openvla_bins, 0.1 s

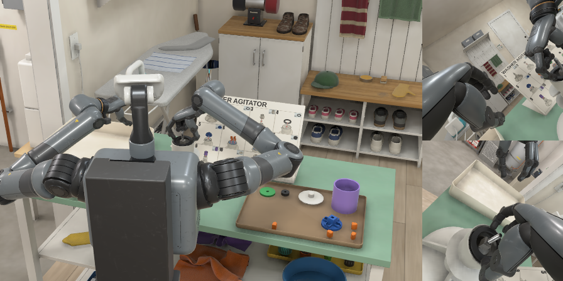R -98 -8 2035, 0 88 48, -89 -22 39, 36, tips 17 11 115, 27 82 117, 6 45 64, -14 42 57. L -278 -86 2045, 39 52 76, -55 79 -26, 36, tips 17 -20 123, 26 -73 124, 6 -73 124, -15 -73 121. Base. Camera 1161, 1 -89 -46

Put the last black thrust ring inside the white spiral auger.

128 128 128 128 128 128 100 128 128 128 128 128 128 128 128 128 128 128 128 128 128 128 128 128 128 95 128 128 128 128 128 128 128 128 128 128 128 128 128 128 128
